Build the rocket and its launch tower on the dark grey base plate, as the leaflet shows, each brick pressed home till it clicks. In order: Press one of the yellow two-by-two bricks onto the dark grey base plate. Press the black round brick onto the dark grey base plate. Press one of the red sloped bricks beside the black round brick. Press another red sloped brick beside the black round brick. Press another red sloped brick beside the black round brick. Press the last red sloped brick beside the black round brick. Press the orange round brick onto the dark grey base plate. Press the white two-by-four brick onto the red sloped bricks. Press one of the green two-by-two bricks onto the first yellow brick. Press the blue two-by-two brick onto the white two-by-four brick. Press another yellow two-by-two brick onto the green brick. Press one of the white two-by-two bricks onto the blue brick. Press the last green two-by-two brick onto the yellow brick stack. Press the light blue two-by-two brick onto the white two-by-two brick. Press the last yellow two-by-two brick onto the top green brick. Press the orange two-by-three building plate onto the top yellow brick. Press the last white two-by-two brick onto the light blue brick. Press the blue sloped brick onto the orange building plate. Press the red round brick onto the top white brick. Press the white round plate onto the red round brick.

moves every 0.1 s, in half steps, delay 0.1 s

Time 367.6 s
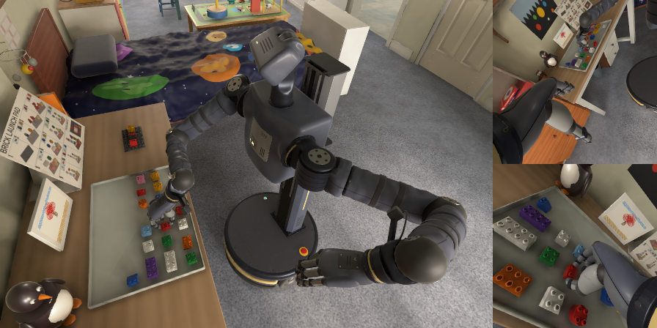C548 R430716373500600500408500462014t515526624i515566625m506543570r490540562l479539556e433688459 L549652305500600500596500472096t515512623i521394624m504394625r487393622l472396602e626641337

R482438528500490500500m500500497r500500497l500500498
R466440556502478501500
R455458578500472500500m500500497r500501498l500501498
R447478588500468500500
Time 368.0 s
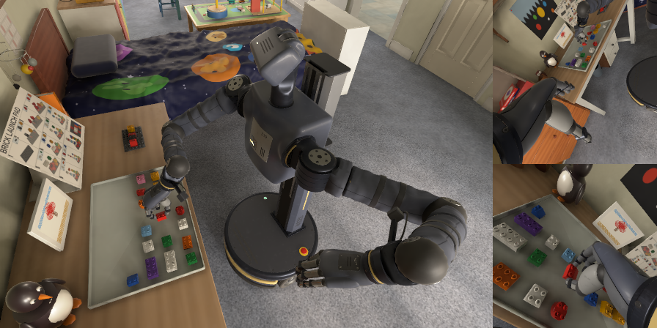C548 R427705379500600500411500454014t515526624i515566625m506544566r491540559l479540553e428682465 L549652305500600500596500472096t515512623i521394624m504394625r487393622l472396602e626641337

R445494594501466498500
R444498593500466500500m500501498r499501499l500501499e506470635
R444500593500464500500
R446500592500464500500
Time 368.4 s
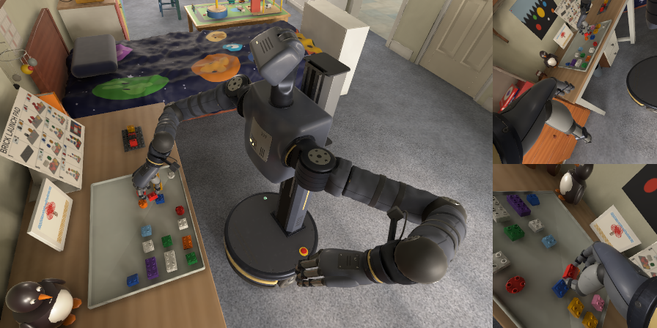C548 R415702399500600501425500434014t515526624i515566625m506544564r490541557l479541552e426677492 L549652305500600500596500472096t515512623i521394624m504394625r487393622l472396602e626641337

R446500592501464498500r500501499
R447500590500462500500
R447500588500462500500
R447500588500464500500
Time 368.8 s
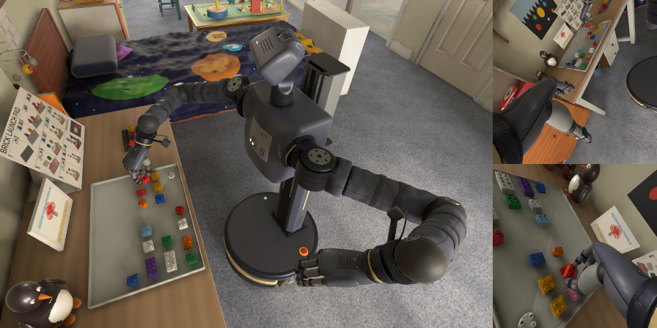C548 R403702418500600501446501416014t515526624i515566625m506545563r490542556l478541551e432669516 L549652305500600500596500472096t515512623i521394624m504394625r487393622l472396602e626641337

R447500588500464500500
R447502588500462500500
R447500588501462498500
R447500588501462498500
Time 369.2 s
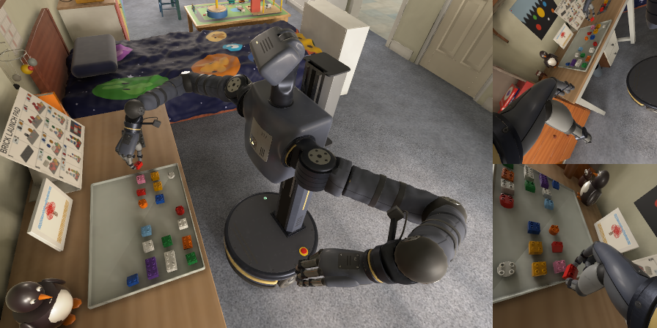C548 R391702437500600500471500404014t515526624i515566625m506545563r490542556l478541551e438662527 L549652305500600500596500472096t515512623i521394624m504394625r487393622l472396602e626641337

R447500588500462500500
R447502590500462500500
R446500592502462501500
R446500592502464501500
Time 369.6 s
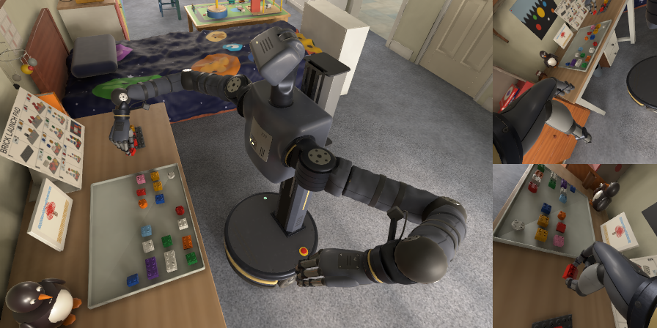C548 R379702457500600500498500400014t515526624i515566625m506545563r490542556l478541551e439661528 L549652305500600500596500472096t515512623i521394624m504394625r487393622l472396602e626641337

R444502593502466501500
R445506589502466501500
R452514579502470501500
R458522568504476501500
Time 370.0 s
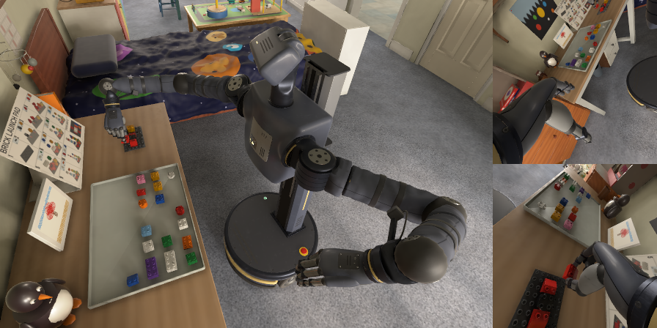C548 R367702477500600499524499403014t515526624i515566625m506545563r490542556l478541551e432661520 L549652305500600500596500472096t515512623i521394624m504394625r487393622l472396602e626641337

R470530551504482501500
R485534527
R494528511504496499500
hold
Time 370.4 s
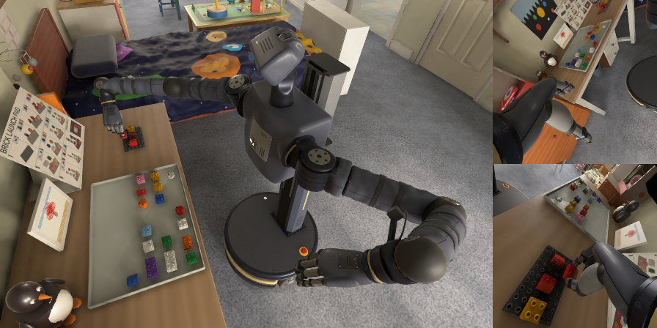C548 R361708487500600499536499407014t515526624i515566625m506545563r490542556l478541551e426659509 L549652305500600500596500472096t515512623i521394624m504394625r487393622l472396602e626641337

R498502499502498501500t503534486
hold
hold
hold
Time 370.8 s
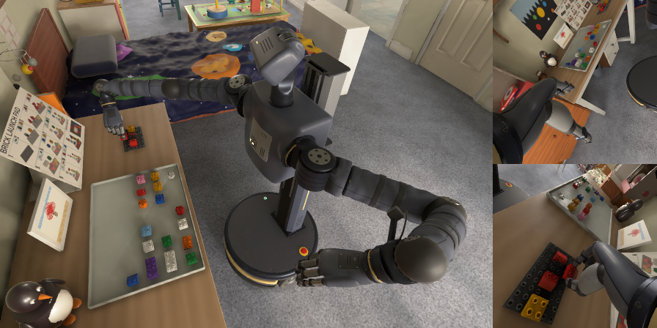C548 R361710488500600501538501407014t515526624i515566625m506545563r490542556l478541551e425659507 L549652305500600500596500472096t515512623i521394624m504394625r487393622l472396602e626641337

hold
R500510500501500498500
R502520501499500497500
R502524501499500497500
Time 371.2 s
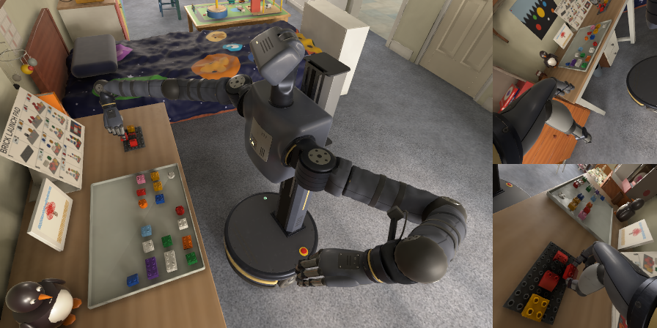C548 R361711488501600501538500407014t515526624i515566625m506545563r490542556l478541551e425659506 L549652305500600500596500472096t515512623i521394624m504394625r487393622l472396602e626641337

R503522503
R504514501
R502510501
R500512500
